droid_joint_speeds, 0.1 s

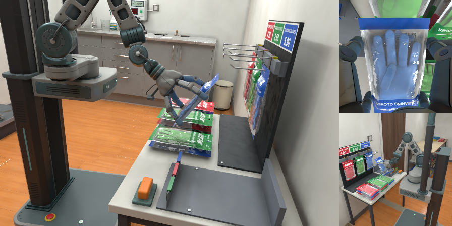R joints 90 -105 28 134 20 -33 -21, 542 -141 187, 81 -8 -58, 48 66 58, 160, tips 0 -92 156, 90 0 156, 0 91 156, -90 0 156. Torso joints 575. Base. Camera 525 -979 489, -8 92 -38, 99 11 7

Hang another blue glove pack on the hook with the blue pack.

[0.31, -0.40, 0.45, -0.17, 0.61, -0.75, 0.53, 0.07, 0.000, 0.000, 0.000, 0.000, 0.000, 0.000, 0.000, 0.000, 0.000, 0.000, 0.000, 0.000, 0.000, 0.000, 0.000, 0.00]
